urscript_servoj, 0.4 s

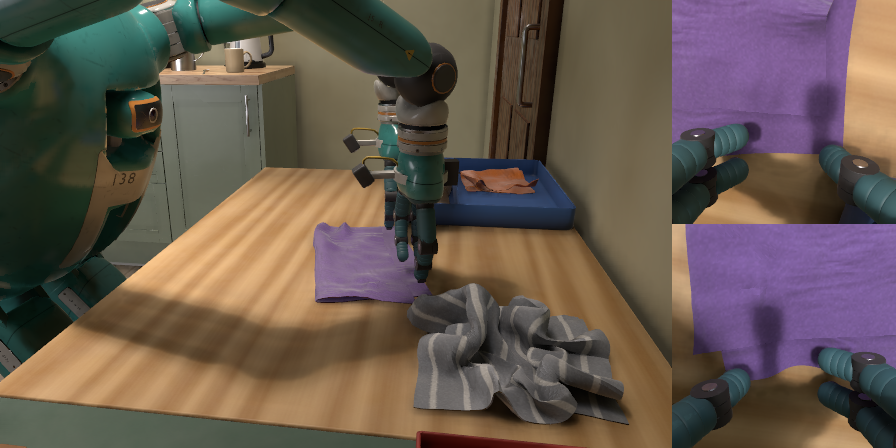R joints 130 49 -119 76 123 -60 -66, 606 -152 34, -1 6 -100, -26 96 6, 40, tips 0 -29 146, 12 28 147, -12 28 147. L joints 125 40 -102 80 108 -66 -19, 564 29 35, 1 -6 -100, -16 99 -6, 42, tips 0 30 146, 12 -29 146, -12 -29 147. Torso joints 372. Base. Camera 626 -845 318, -17 93 -32, 98 18 -1
servoj([2.2656, 0.8572, -2.0800, 1.3213, 2.1437, -1.0411, -1.1500]) # right
rq_move(173) # right
set_thumb([0.000, -0.029, 0.146]) # right
set_index([0.012, 0.028, 0.147]) # right
set_middle([-0.012, 0.028, 0.147]) # right
servoj([2.1803, 0.6985, -1.7867, 1.4025, 1.8777, -1.1474, -0.3336]) # left
rq_move(170) # left
set_thumb([0.000, 0.030, 0.146]) # left
set_index([0.012, -0.029, 0.146]) # left
set_middle([-0.012, -0.029, 0.147]) # left
set_torso([0.372])
set_base([0.000, 0.000, 0.0000])

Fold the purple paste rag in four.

servoj([2.2492, 0.8342, -2.1120, 1.3087, 2.1587, -0.9994, -1.1603]) # right
rq_move(174) # right
servoj([2.1715, 0.6790, -1.8269, 1.3917, 1.8828, -1.1033, -0.3379]) # left
set_index([0.012, -0.029, 0.147]) # left
set_base([0.000, 0.000, 0.0001])
